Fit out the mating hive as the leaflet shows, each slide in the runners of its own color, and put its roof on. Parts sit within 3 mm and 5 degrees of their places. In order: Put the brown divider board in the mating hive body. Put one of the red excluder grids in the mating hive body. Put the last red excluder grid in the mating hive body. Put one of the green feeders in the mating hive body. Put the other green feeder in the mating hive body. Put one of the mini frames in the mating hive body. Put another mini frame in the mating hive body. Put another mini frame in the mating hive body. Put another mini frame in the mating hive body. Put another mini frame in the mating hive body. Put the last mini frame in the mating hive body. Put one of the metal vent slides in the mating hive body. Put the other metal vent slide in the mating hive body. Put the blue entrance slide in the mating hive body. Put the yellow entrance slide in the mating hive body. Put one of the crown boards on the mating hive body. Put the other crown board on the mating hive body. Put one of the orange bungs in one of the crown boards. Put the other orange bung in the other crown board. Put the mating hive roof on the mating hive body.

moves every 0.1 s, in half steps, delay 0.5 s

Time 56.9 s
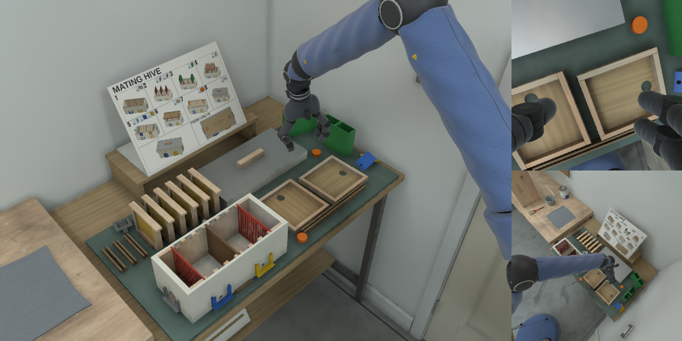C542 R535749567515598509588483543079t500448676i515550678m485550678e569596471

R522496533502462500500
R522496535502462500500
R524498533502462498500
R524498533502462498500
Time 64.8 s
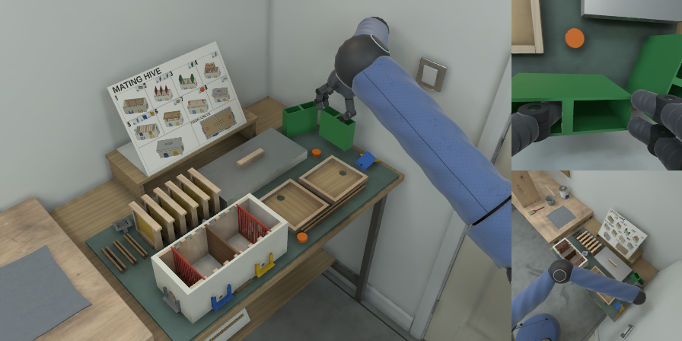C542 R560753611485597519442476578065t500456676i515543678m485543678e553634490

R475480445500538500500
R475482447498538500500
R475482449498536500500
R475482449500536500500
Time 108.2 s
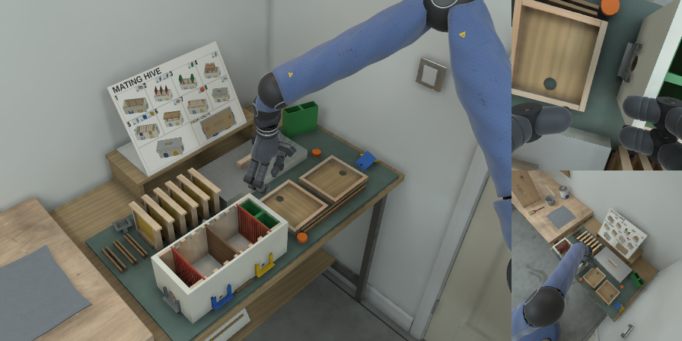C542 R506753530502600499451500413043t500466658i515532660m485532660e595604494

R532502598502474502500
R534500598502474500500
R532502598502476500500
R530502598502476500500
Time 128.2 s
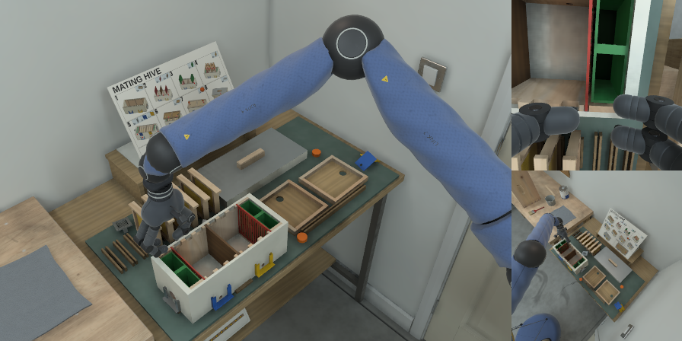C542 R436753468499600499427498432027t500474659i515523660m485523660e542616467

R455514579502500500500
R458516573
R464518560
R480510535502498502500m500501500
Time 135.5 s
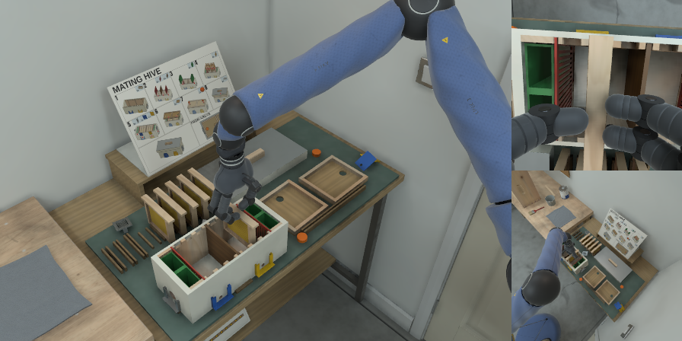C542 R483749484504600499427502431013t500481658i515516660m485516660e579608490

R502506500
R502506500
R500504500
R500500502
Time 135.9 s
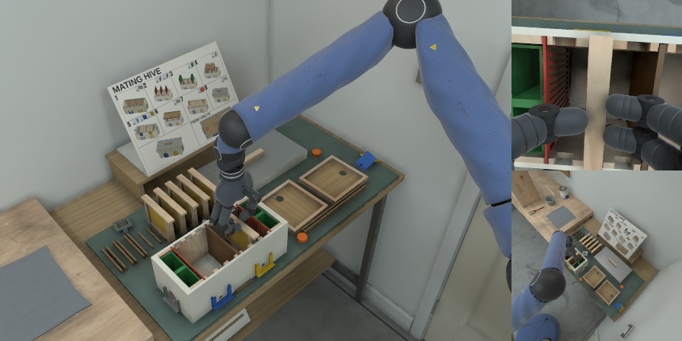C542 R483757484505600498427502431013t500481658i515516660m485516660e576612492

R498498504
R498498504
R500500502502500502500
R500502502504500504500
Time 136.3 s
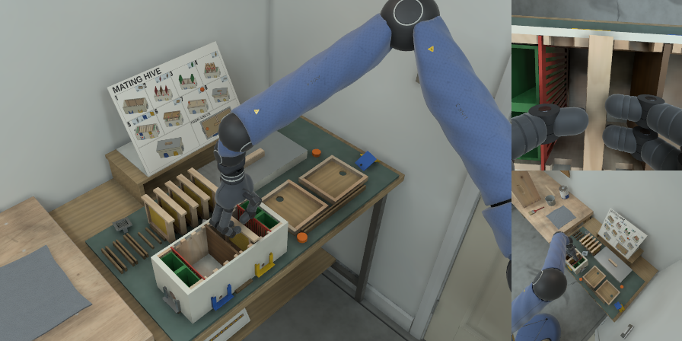C542 R483759484505600498427502431013t500481658i515516660m485516660e576614493

R502504500504500504500
R504504498502500504500
R506504498
R506504498
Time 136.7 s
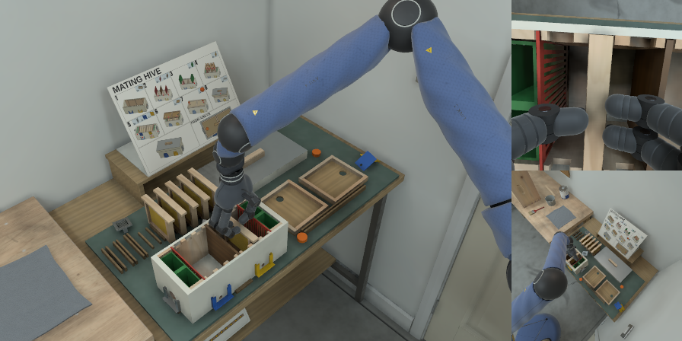C542 R483760485505600498427502431013t500481658i515516660m485516660e575614493

R506502498
R504500498
hold
hold
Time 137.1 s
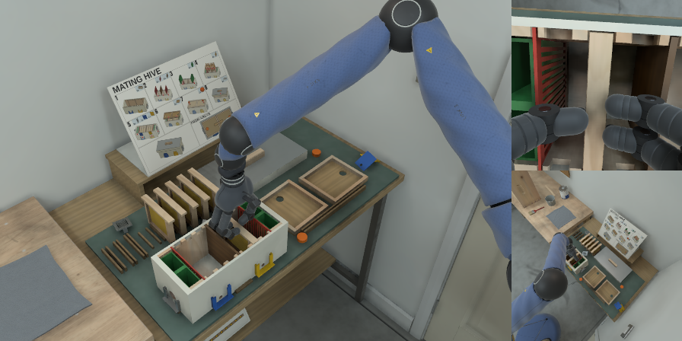C542 R482762485502600500427502431013t500481658i515516660m485516660e576615494

Rt500503498i500497499m500497499
Rt500501500i500499500m500499500
Rt500499500i500501500m500501500
Rt500498500i500502500m500502500
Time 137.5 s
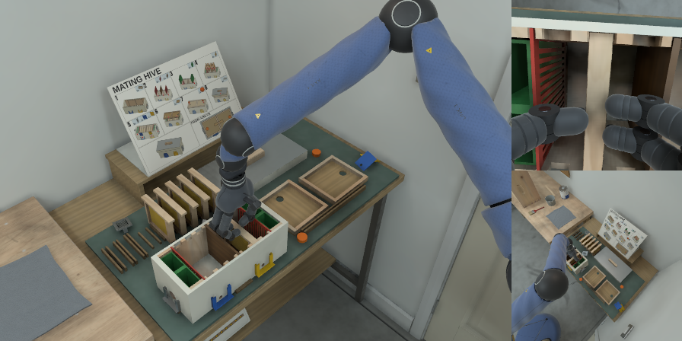C542 R483762485502600500427502431013t500481658i515516660m485516660e576615494

Rt500496500i500504500m500504500
Rt500496500i500504500m500505500
Ri500504500
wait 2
R504486498
R502474500e498492492
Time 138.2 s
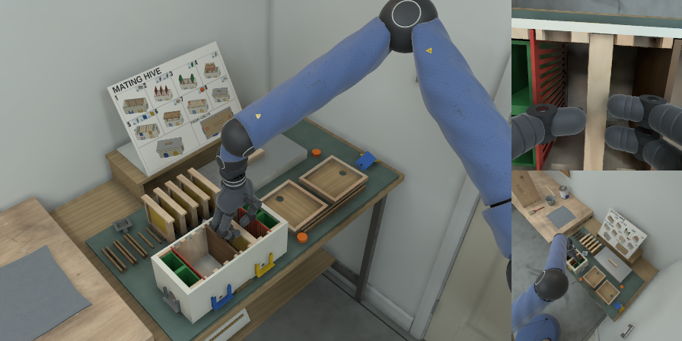C542 R483763485502600500427502431020t500478658i515520660m485520660e576615494

R494460502e495486486
R484452507
R461460516
R440474526
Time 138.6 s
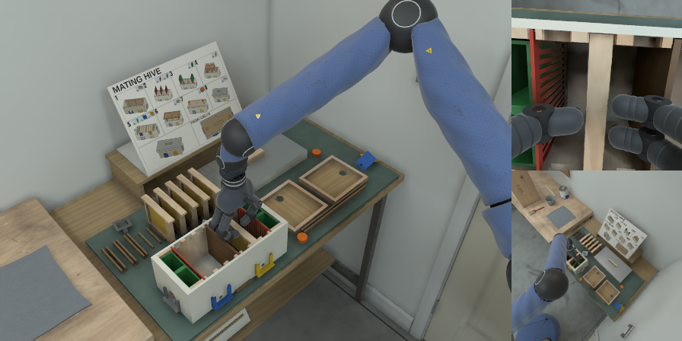C542 R483762485502600500427502431023t500477658i515522660m485522660e576615494

R420490535
R410498540
R412502538500500502500
R418504535
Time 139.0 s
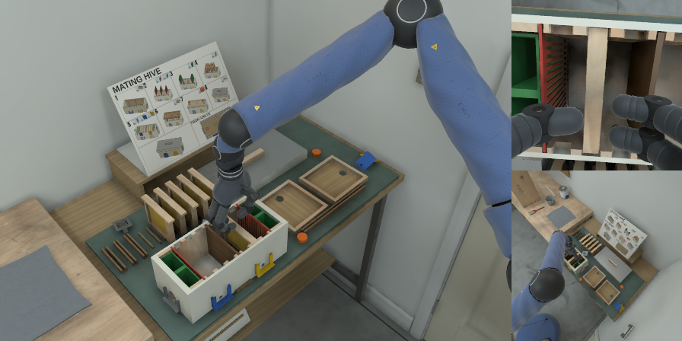C542 R478754487502600500427502431023t500477658i515522660m485522660e575611490

R426506533
R432506530
R434508528
R438508526500500504500
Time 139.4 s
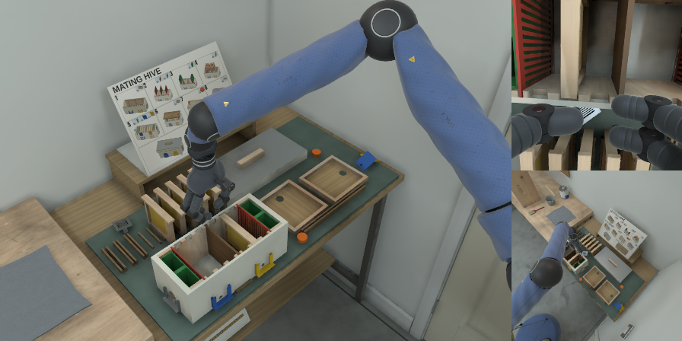C542 R459754495503600500427502431023t500477658i515522660m485522660e561617486

R439510524
R441508524
R443510524
R445512523e435556458
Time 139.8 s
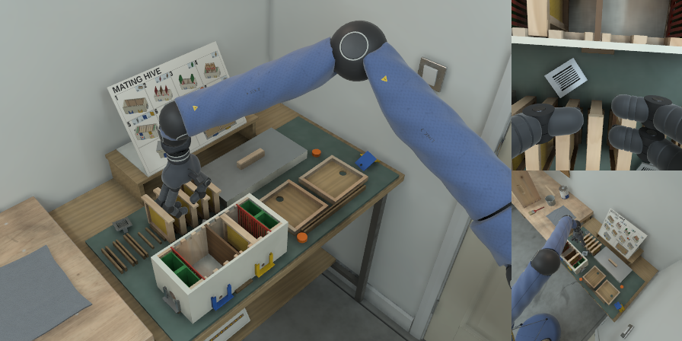C542 R444756501503600499427502431023t500477658i515522660m485522660e546625479

R447512521e437554454
R465506512e456540467
Re481522487
R502494500500498504500
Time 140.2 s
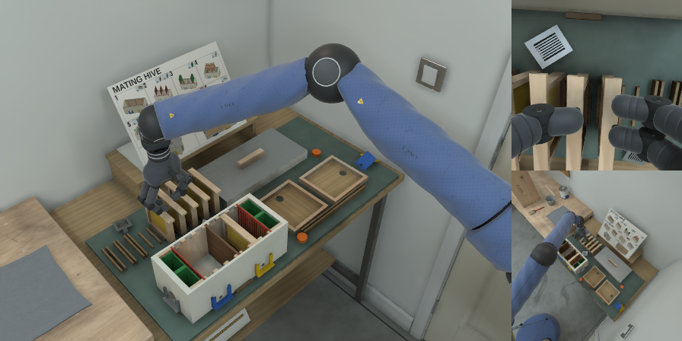C542 R430759507502600499427501432023t500477658i515522660m485522660e534634471

hold
R504496500
R504504500
R506510500
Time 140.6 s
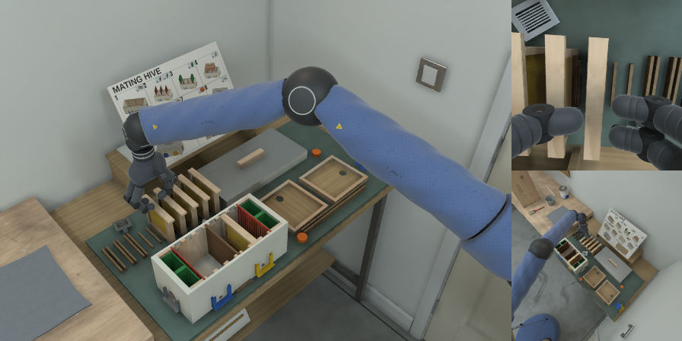C542 R422762510502600499427501432023t500477658i515522660m485522660e526639465

R508514501500500502500
R508516501
R506518500
R504516498
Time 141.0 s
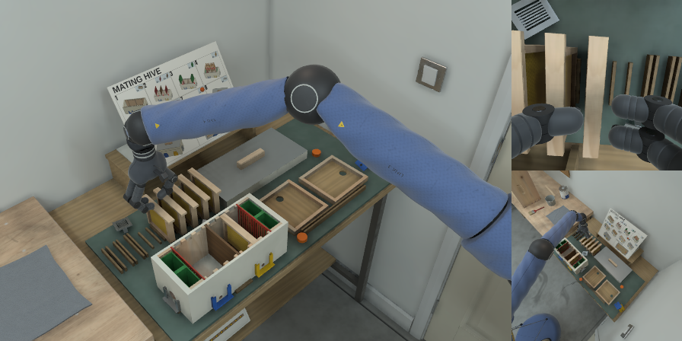C542 R422762511501600499428500431023t500477658i515522660m485522660e527639465

R504512498
R504506500
hold
Rt500500501
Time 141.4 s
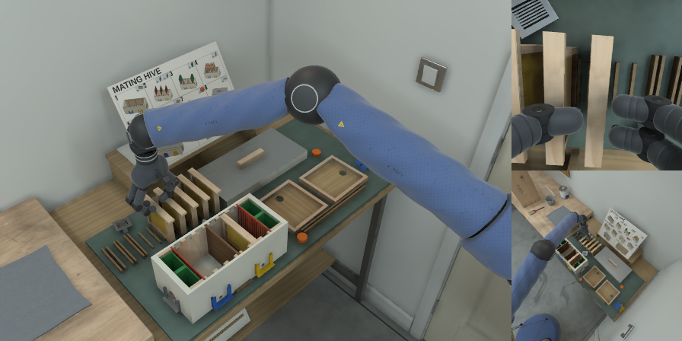C542 R423766511501600499428500431023t500477658i515522660m485522660e527641467

hold
hold
Rt500503500i500498500m500498500
R504498498t500505500i500495500m500495500
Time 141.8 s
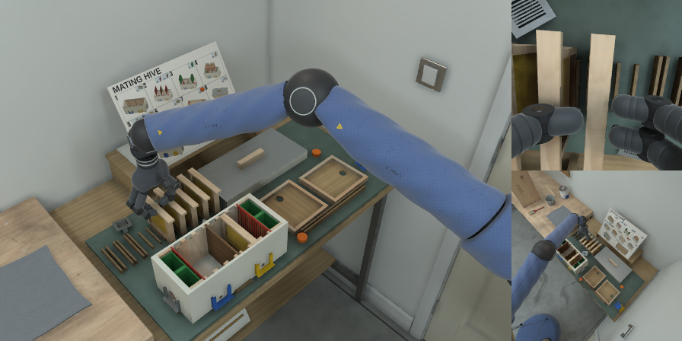C542 R423768511501600499428500431023t500477658i515522660m485522660e527642467

hold
Ri500495500m500495500
Rt500502501i500495500m500495500
Rt500498500i500499500m500499500
Rt500500499i500499499m500499499
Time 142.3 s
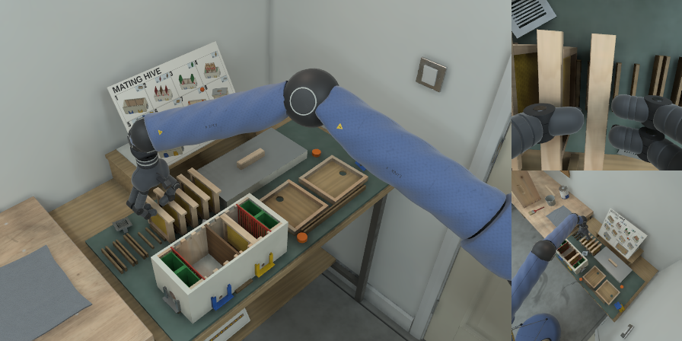C542 R423768511501600499428500431021t500478658i515521660m485521660e527642467

Rt500502497i500498498m500498498
Rt500504498
hold
Rt500505499i500497499m500497499
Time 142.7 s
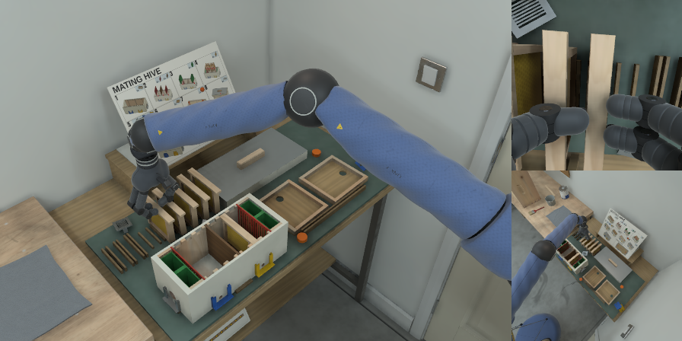C542 R423768511501600499428500431013t500481659i515517660m485517661e527642467

hold
Ri500496499m500496499
R504494498t500504498
R504490498
R504478500
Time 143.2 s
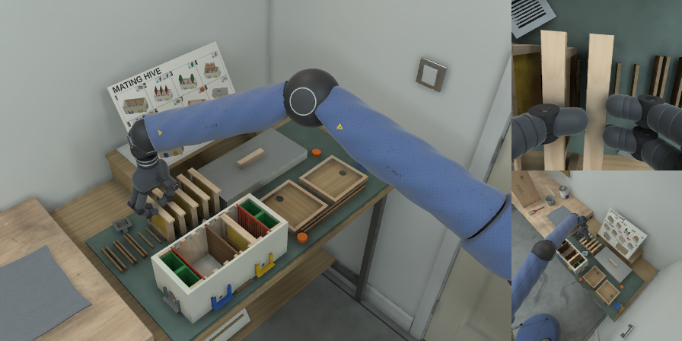C542 R423768511501600499428500431013t500482658i515517660m485517660e527642467

R504464500
R504442498
R504422496
R502410496
R504408498
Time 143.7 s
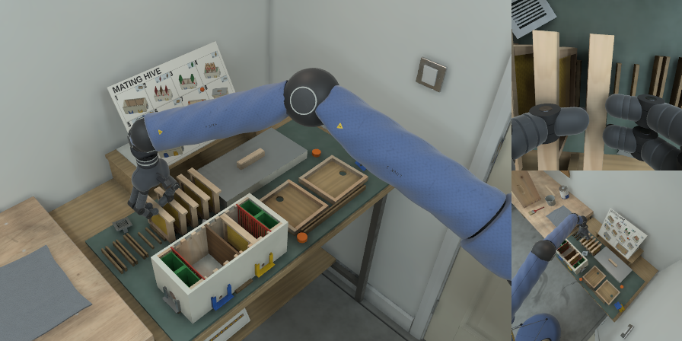C542 R423767511501600499428500431013t500482658i515517660m485517660e527641467

R518410495500502500500
R535416490
R555436487
R565458482e543452509
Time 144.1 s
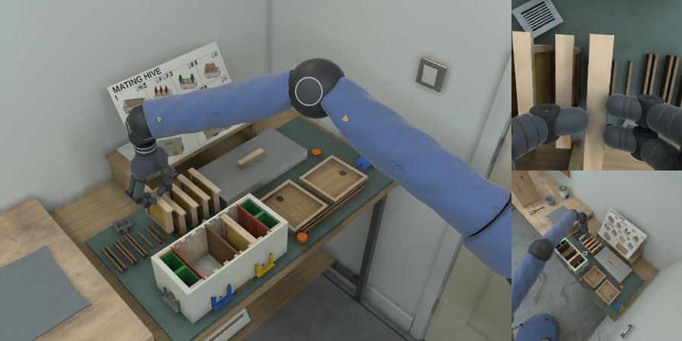C542 R423753511500600499428499431013t500482658i515517660m485517660e530634466

R571472480e545456513
R575476477e551460519
R579476477
R585478477
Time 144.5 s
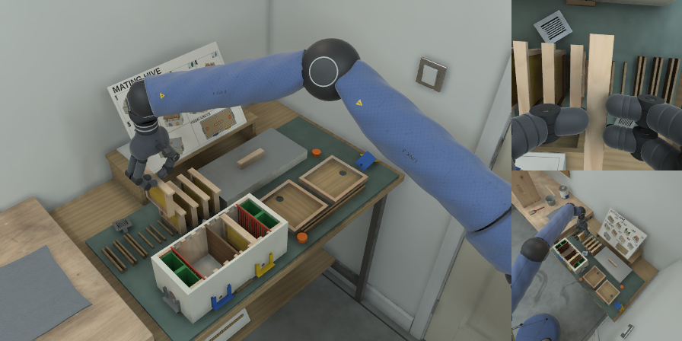C542 R429736509499600499427499431013t500482658i515517660m485517660e538621467

R591480474
R596484472
R600488470
R604494469e574474525
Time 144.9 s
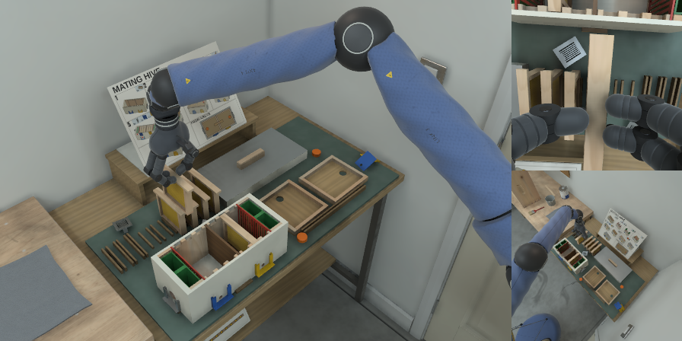C542 R444732505499600499427499431013t500482658i515517660m485517660e553609472

R604498469e571476522
R602502470e569484522
R594516470e560496524
R577524477e541502521
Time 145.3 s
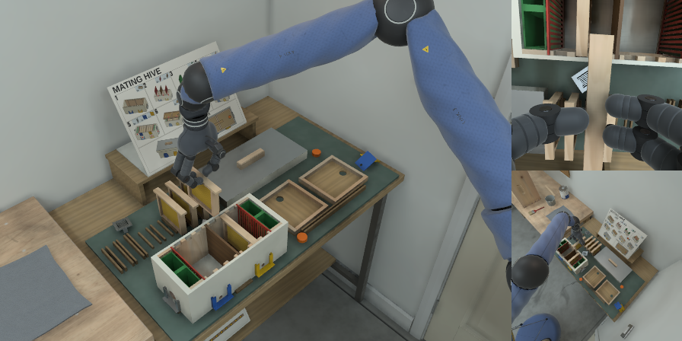C542 R464729499499600500427499431013t500482658i515517660m485517660e572600479

R541516487e513506513
R514504495e494508504
Re488508501
hold
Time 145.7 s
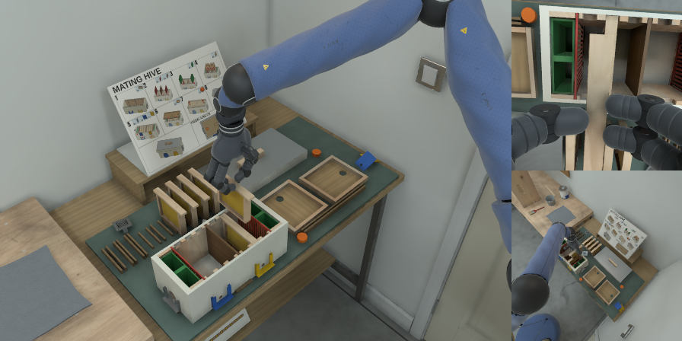C542 R485730493499600500428499431013t500482658i515517660m485517660e590595484

R502498498
R502506496500500498500
R500520496
R498536494500500496500
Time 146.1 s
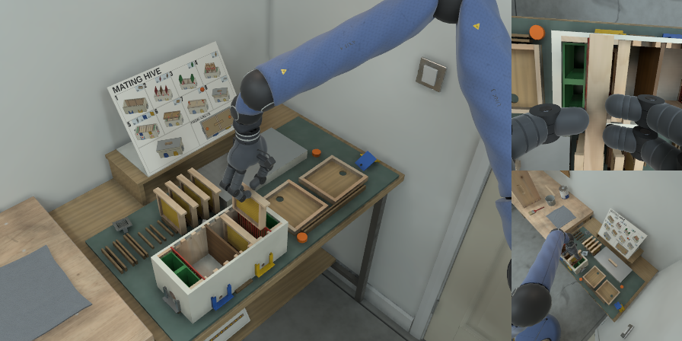C542 R490733492500600499427499431013t500482658i515517660m485517660e593595486

R498550494498500496500
R500560496498500496500
R504564498498500498500e465542520
R506558498498500498500e469538518
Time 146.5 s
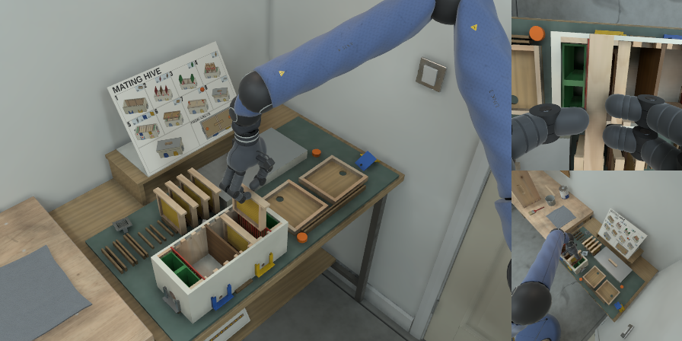C542 R490735492501600499427500431013t500482658i515517660m485517660e591596486

R506548498e473536518
R504532498e481530515
R504518498e485522511
R502510498e486518507
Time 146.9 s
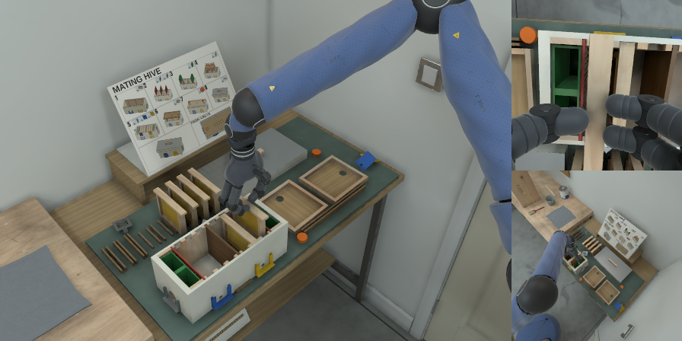C542 R489749491504600498428501431013t500482658i515517660m485517660e585603489

R502508498e486516505
R502508500498500500500e488516505
R502506500
R502502502
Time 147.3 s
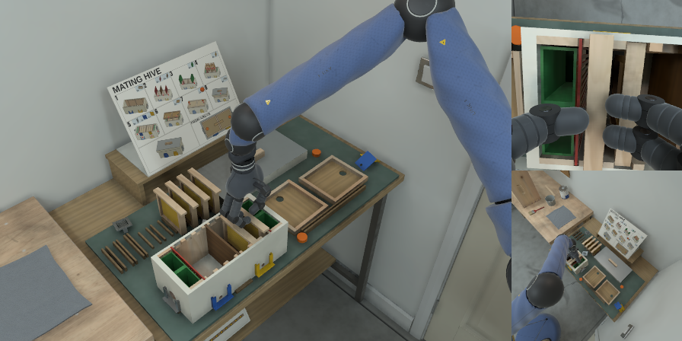C542 R490757490505600497428501431013t500482658i515517660m485517660e582608492

R500500502
R498498504
R498500504502500502500
R500500502504500504500
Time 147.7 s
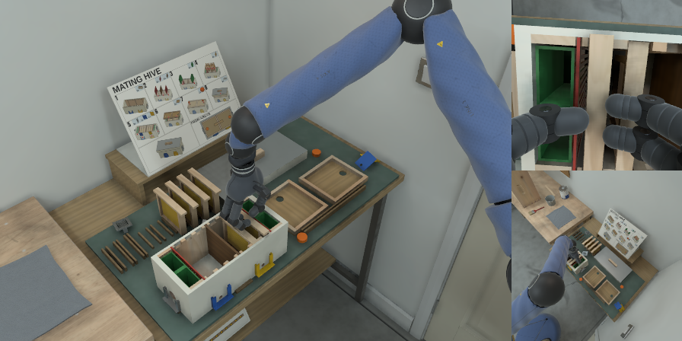C542 R490760490505600496428501431013t500482658i515517660m485517660e581609492

R502500500504500504500
R502500500504500504500
R502500500
hold
